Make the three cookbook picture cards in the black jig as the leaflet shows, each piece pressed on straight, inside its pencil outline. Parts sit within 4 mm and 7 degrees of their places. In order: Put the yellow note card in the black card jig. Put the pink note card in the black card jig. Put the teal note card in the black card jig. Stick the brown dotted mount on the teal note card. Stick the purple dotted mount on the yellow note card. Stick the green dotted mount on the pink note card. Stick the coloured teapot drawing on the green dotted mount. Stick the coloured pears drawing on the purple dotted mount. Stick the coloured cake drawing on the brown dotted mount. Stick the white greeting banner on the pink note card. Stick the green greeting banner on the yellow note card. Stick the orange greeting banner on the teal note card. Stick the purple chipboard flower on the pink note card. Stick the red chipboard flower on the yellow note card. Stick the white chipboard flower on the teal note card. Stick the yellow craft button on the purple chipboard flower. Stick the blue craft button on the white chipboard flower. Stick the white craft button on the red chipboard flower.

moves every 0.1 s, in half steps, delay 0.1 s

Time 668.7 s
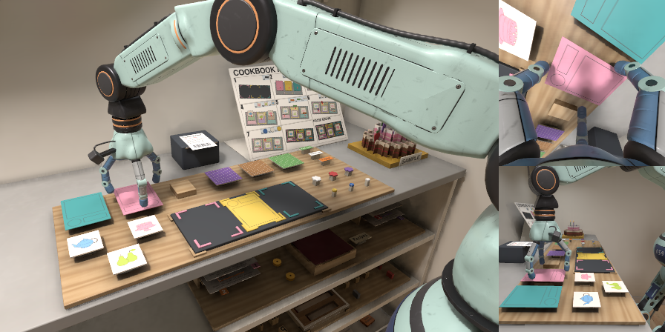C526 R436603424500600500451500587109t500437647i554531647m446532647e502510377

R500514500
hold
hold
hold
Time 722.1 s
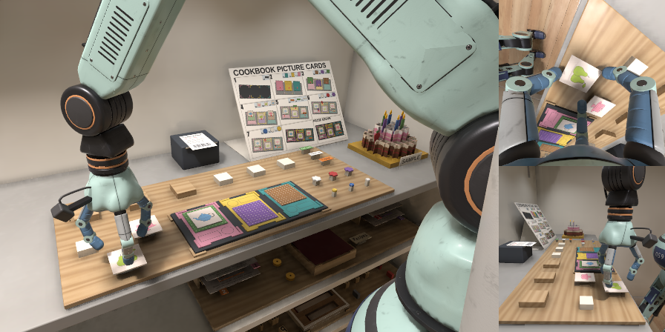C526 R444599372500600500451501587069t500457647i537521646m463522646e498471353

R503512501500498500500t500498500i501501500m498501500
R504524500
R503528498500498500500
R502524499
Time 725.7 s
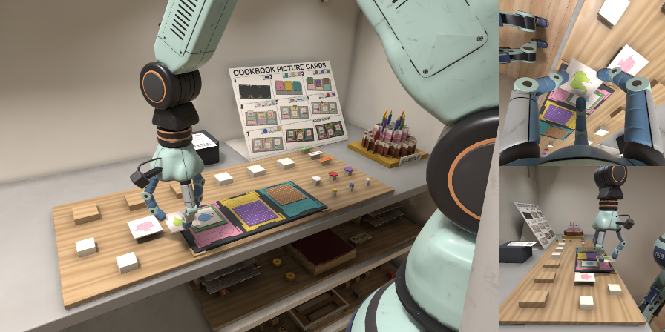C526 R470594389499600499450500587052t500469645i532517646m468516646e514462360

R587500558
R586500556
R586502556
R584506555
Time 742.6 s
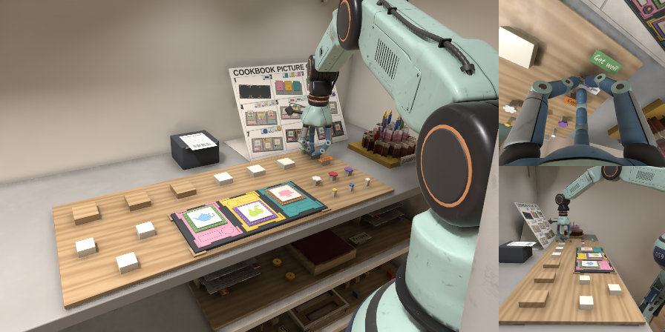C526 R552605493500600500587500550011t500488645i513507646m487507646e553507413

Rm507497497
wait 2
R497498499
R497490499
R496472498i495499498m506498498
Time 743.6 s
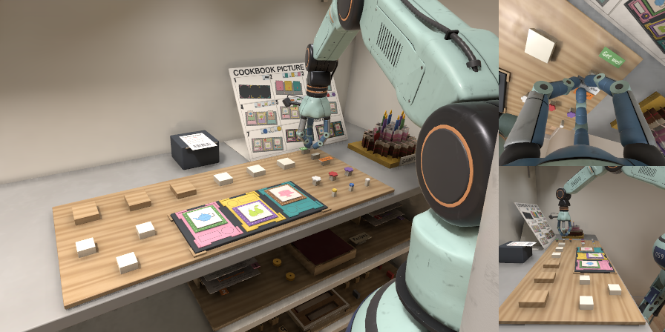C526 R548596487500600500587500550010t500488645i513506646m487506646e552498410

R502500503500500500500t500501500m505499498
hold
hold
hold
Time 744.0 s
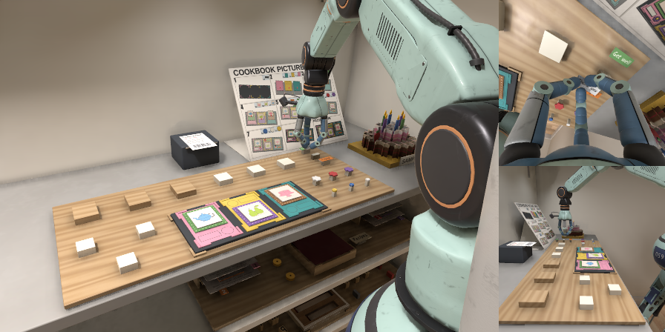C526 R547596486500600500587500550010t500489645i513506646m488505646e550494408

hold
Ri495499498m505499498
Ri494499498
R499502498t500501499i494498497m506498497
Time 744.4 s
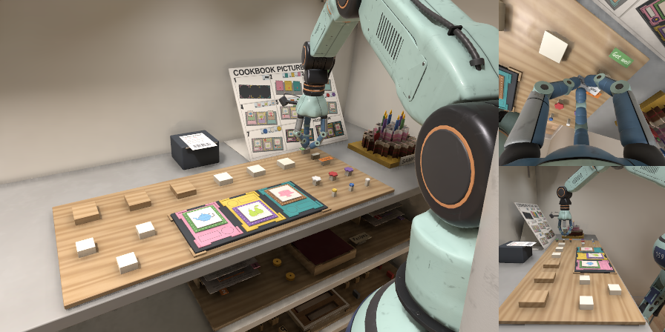C526 R546596485500600500587500550010t500489645i513506646m488505646e550494408

R487498482
R474494464
R458494444i494499498
R444496424
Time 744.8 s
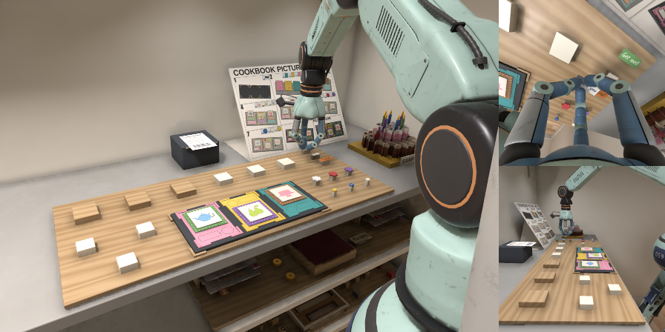C526 R543595480500600501587500550009t500490644i513505646m487504646e548490406

R436498415
R436498415
R438500414
R438500414
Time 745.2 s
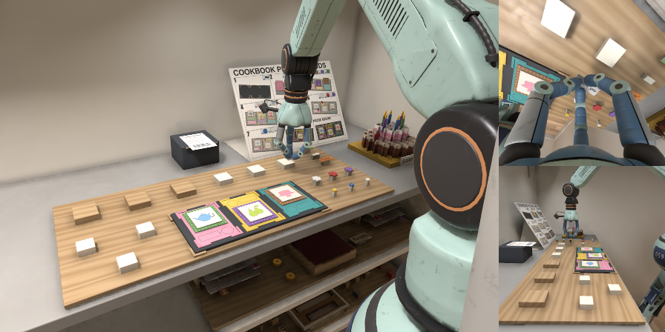C526 R529595462500600501587499550008t500490644i513505646m488504646e541478396

R435500413
R435498413
R436498415
R436500415
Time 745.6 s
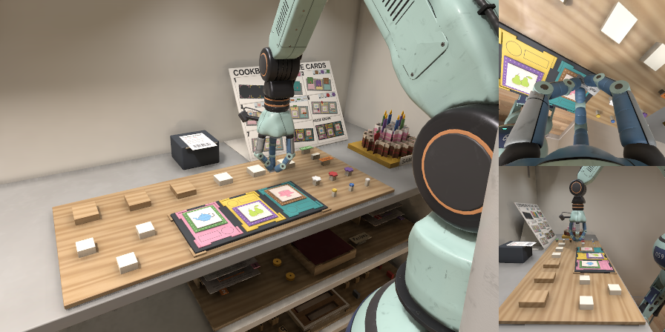C526 R514595440500600501587499550008t500490644i513505646m488504646e533468384

R435500413
R436500415
R436500415498502501500
R439500415
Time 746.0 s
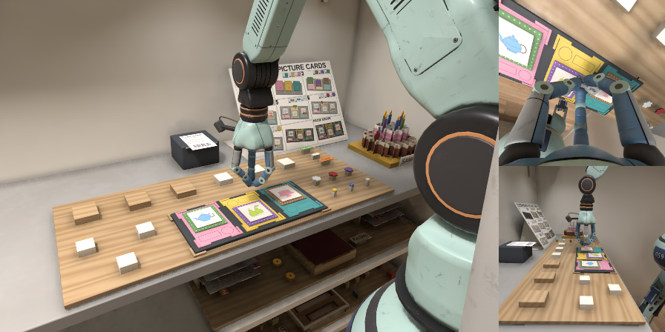C526 R502595423500600501587499550008t500490644i513505646m488504646e528464377

R439500415
R435500413
R436502415
R437504416
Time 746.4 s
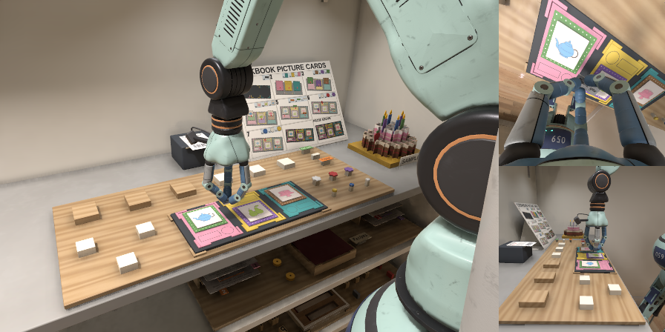C526 R488595404500600501587499549008t500490644i513505646m488504646e522461368

R448514431
R463524452
R483528475
R495524491
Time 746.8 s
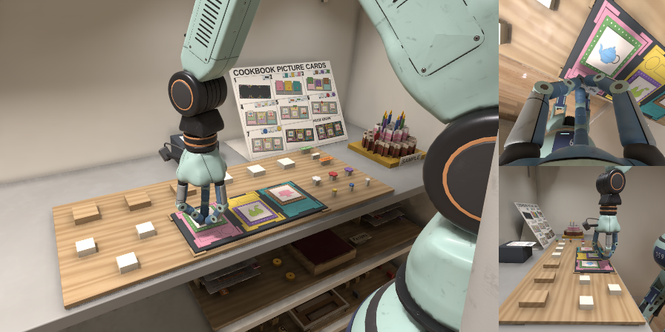C526 R478599391500600500587499549008t500490644i513505646m488504646e515462362

R499516498
R500510500
hold
hold
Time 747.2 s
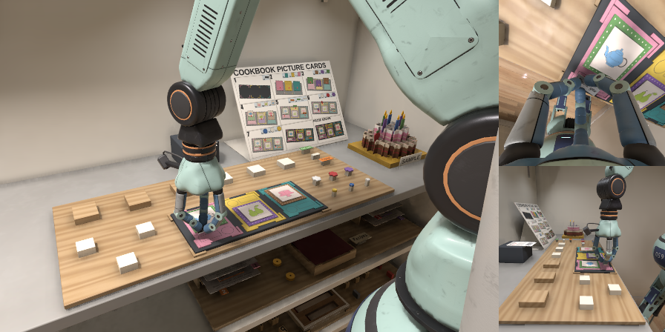C526 R478602390500600500587500549008t500490644i513505646m488504646e513464364

hold
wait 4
R502510499500490500500
R502518499500480500500
R502520499500486500500
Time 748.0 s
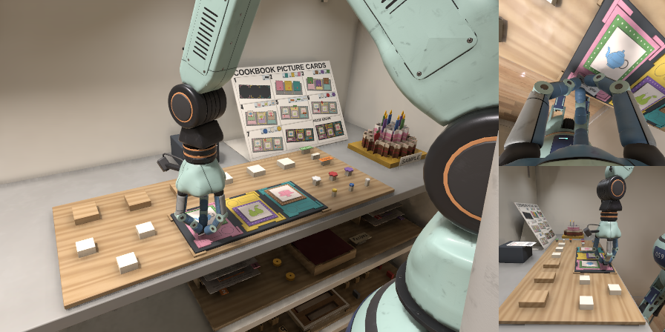C526 R478603390500600500584500554008t500490644i513505646m488504646e512464364

R500518500
R500516500
R500512500
R500510500
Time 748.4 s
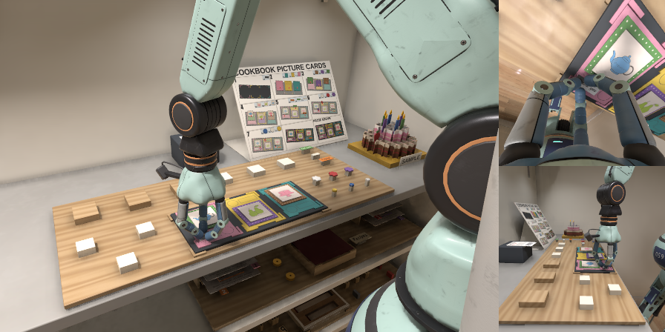C526 R478606390500600500582500557008t500490644i513505646m487504646e510467366

hold
hold
R500504500t500499501m506500498
R500500500t500497502i496500499m504501499
Rt500494502i500502500m500503500
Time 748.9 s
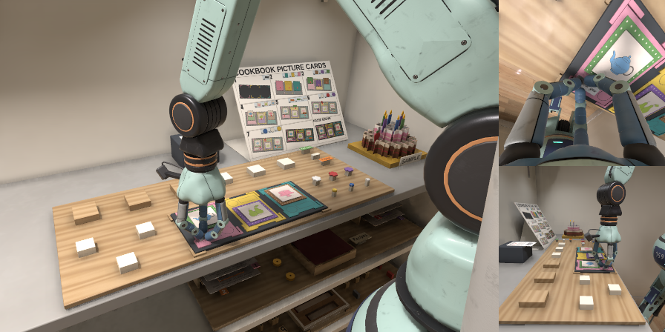C526 R478607390500600500582500557008t500491644i513505646m487504646e510467366

Rt500491503i503504501m497505501
Rt500491503i504504501m497505501
Rt500492503
Ri501501500
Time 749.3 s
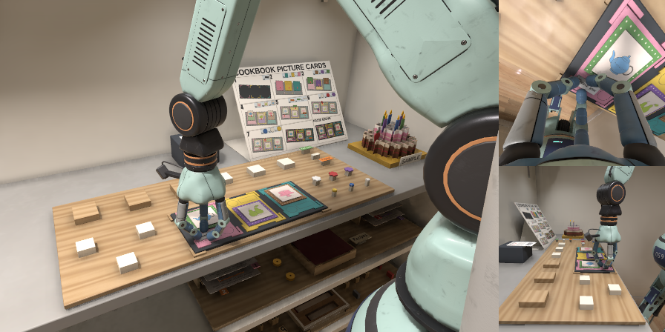C526 R478606390500600500582500557017t500484646i515508646m485508646e511467366

R500500500
R500494500i501501500
R500484500t500496501
R500468500t500498500
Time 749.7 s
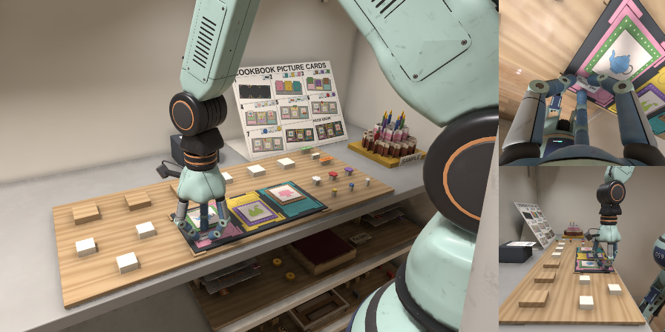C526 R478605390500600500582500557021t500481647i516509646m484509647e511466365

R502452503t500501500
R513438527
R527436554
R537454578500502500500
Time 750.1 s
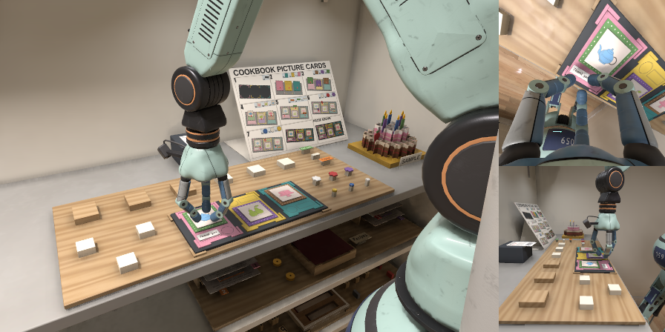C526 R481592396500600500582500557021t500481647i516510646m484509647e519459362

R545480592499504498500
R550496601
R548500602502502499500
R548502602502504499500
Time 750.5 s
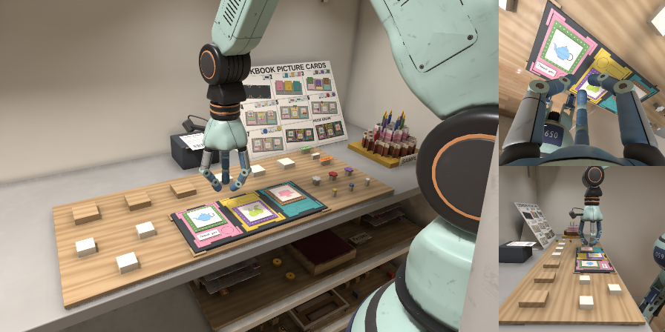C526 R491590417500600500583500555021t500481647i516510646m484509647e524462371

R548500602
R549500599502502499500
R550500601502502499500
R549502599502504499500
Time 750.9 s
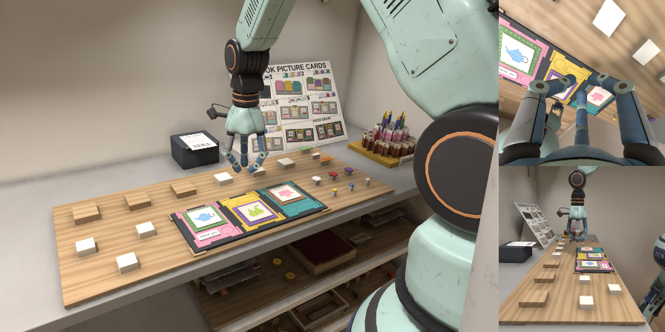C526 R500590437500600500584500554021t500481647i516510646m484509647e527466379

R549502599
R549500599502504499500
R547500600
R547502600500502500500
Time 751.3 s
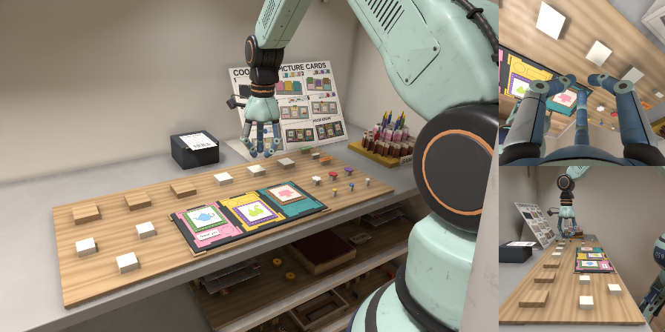C526 R510590459500600500586500551021t500481647i516510646m484509647e532475390

R550502601501502502500
R550502601503504501500
R549506599
R538516580502502499500
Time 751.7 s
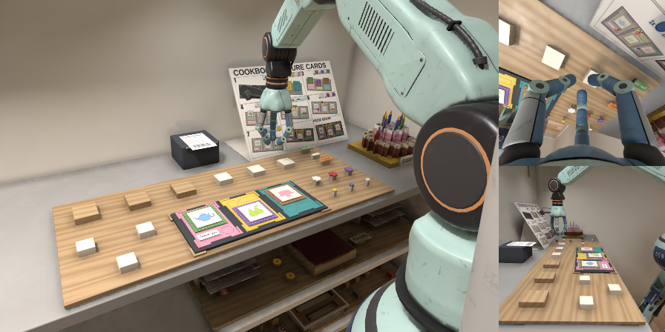C526 R521590481500600500587500549021t500481647i516510646m484509647e537489402

R528524560
R517518532
hold
hold
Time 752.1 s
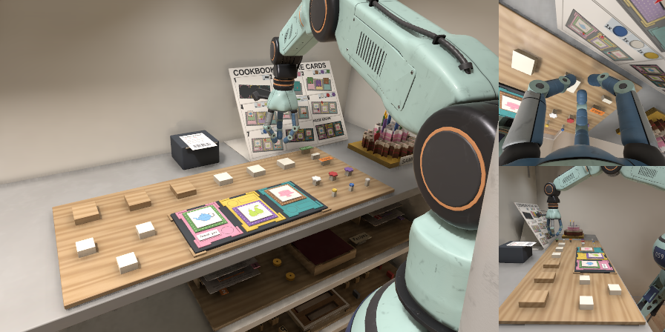C526 R526594491500600500587500549021t500481647i517510646m484509647e541503410

hold
hold
B499496500
B497488500
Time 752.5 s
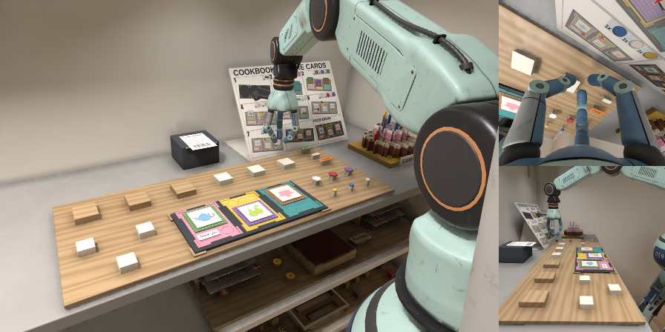C526 R526594491500600500587500549021t500481647i517510646m484509647e541503410

B494480500
B492474499
B491470499
B491469499
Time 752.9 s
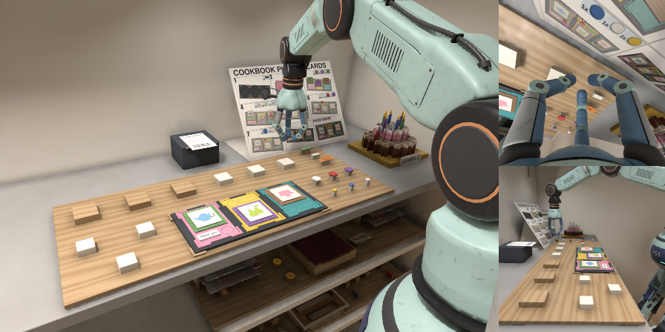C526 R536594497500600500587500549021t500481647i517510646m484509647e551503415

B492471499
B493475499
B495482500
B497490500
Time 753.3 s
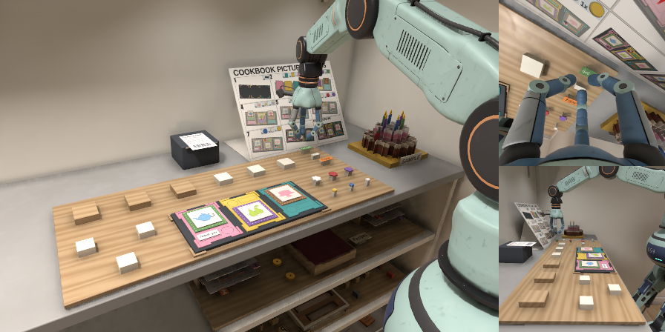C526 R546594502500600500587500549021t500481647i517510646m484509647e559503420

hold
hold
R497500499
hold
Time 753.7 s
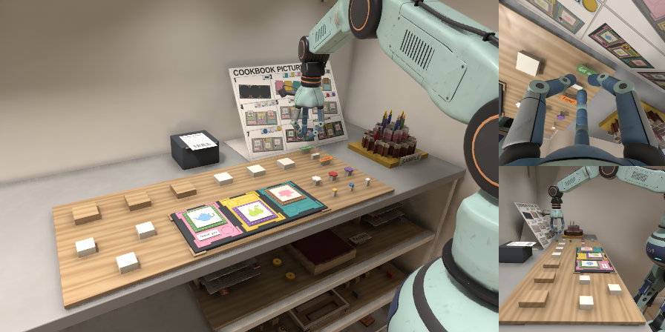C526 R547594502500600500587500549021t500481647i517510646m484509647e561503421

hold
hold
hold
R497512502500498500500t500497499i503501500m497502500
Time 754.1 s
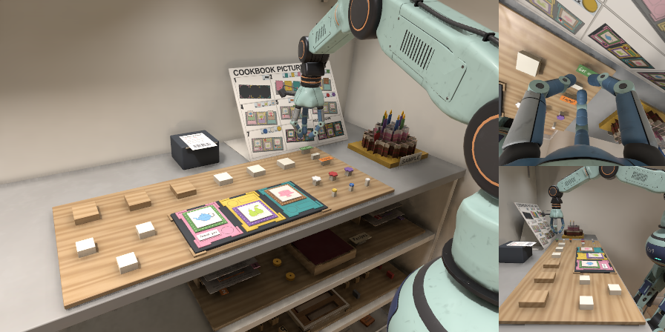C526 R547594503500600500587500549021t500481647i517510646m484509647e561503421

R496526505
R498534504500498500500i502501500
R498534501t500499500
R499530498
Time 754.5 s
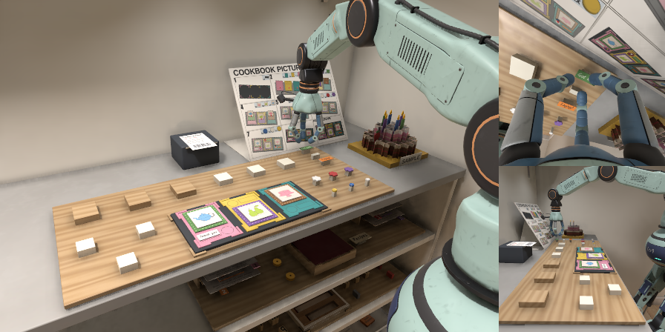C526 R546599503500600500587500550027t500478646i519511646m481511647e561507422

R500522500
R500518500
R500516500
R500510500
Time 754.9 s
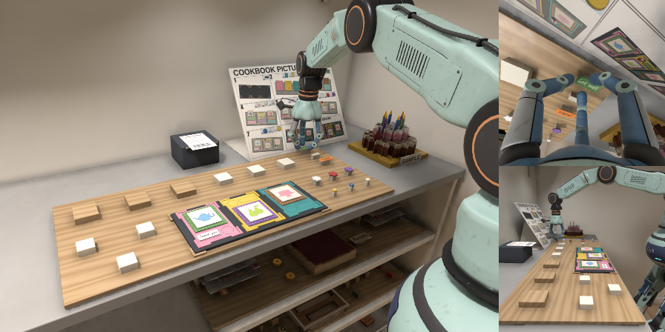C526 R546604503500600500587500550027t500478646i519511646m481511647e561510423

hold
hold
Rt500505500i495497500m506497500
Rt500503500i498499499m502499499
Rt500504499i494497498m506496497
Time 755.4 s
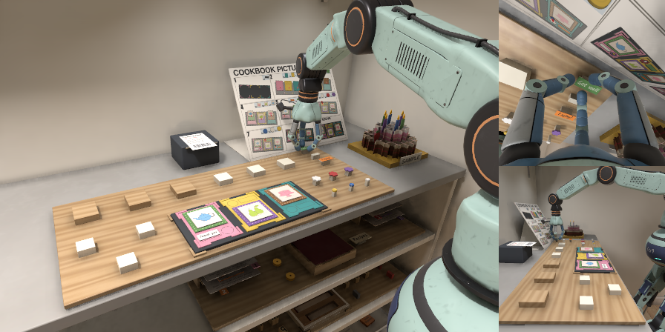C526 R546605503500600500587500550021t500481646i516509646m484509647e561510423

Rt500504500i496498500m504497500
Ri498499501m502498501
Rt500503501i498499501m502499501
Rt500504500i502501500m498501500
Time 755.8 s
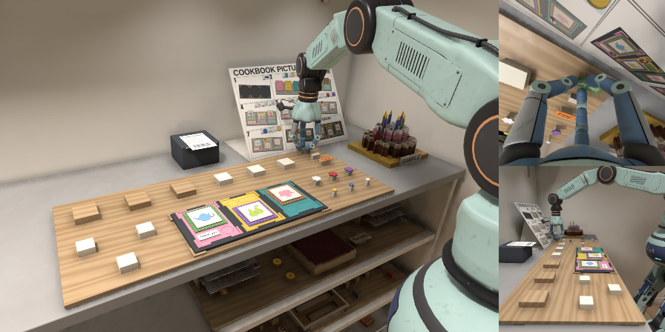C526 R546605503500600500587500550014t500485646i514508646m487507647e561510423

Rt500501499i498499499m503499499
Rt500503498i494497497m507496497
hold
Rt500503498
Rt500502499
hold
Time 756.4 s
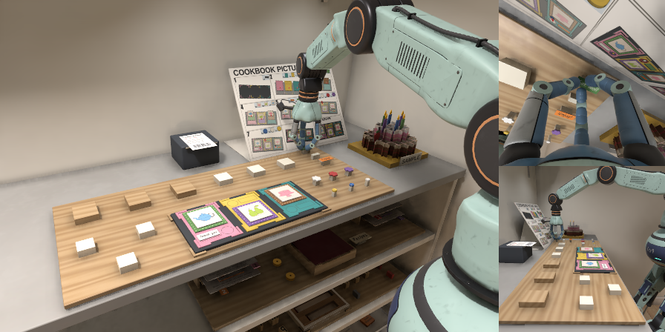C526 R547605503500600500587500550010t500489644i513507646m488506646e561510423

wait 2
R500496500
R497490499
R498472497
R493458488
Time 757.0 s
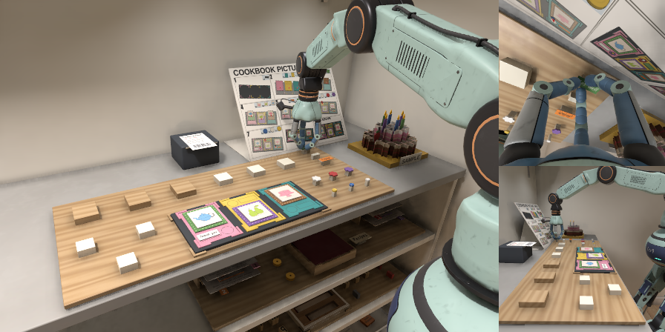C526 R546604503500600500587500550010t500489645i513506646m488505646e561509423

R475456461
R455466431
R444480412
R441492407
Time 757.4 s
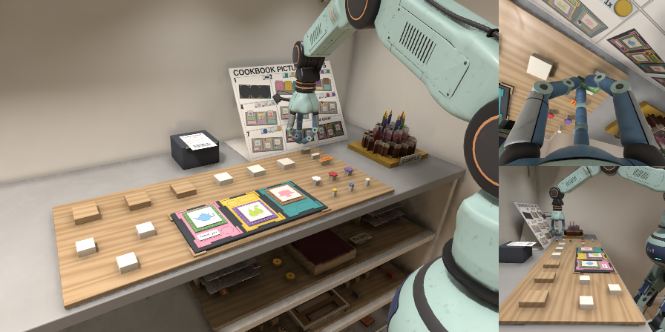C526 R541596495500600501587500550010t500489645i513506646m488505646e558496417

R441498407
R439498408
R438500407
R441500407
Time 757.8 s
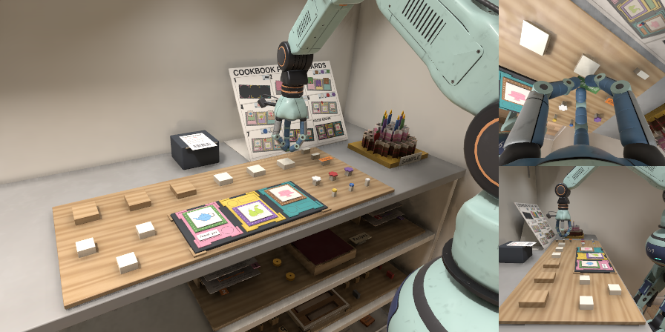C526 R527595472500600501587499550010t500489645i513506646m488505646e549479404

R442500409
R439500408
R438500407
R441500407
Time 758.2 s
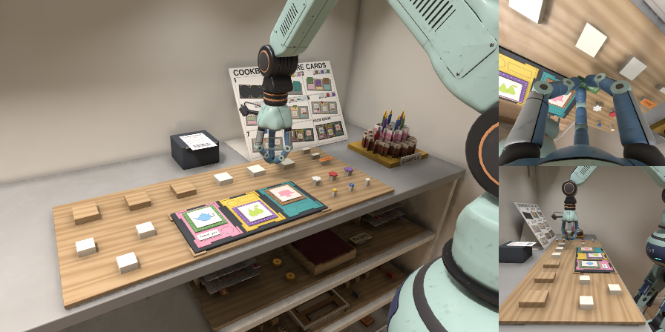C526 R516595454500600501587499550010t500489645i513506646m488505646e545473396

R442500409498502501500
R442504413
R453516428
R465524449
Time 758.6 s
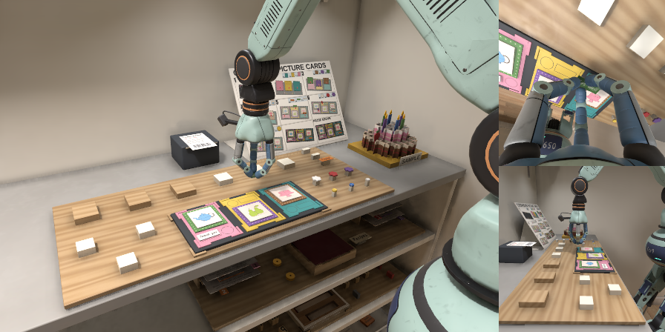C526 R503595434500600501587500549010t500489645i513506646m488505646e539468387

R481526472
R495522491
R500516500
R500510500
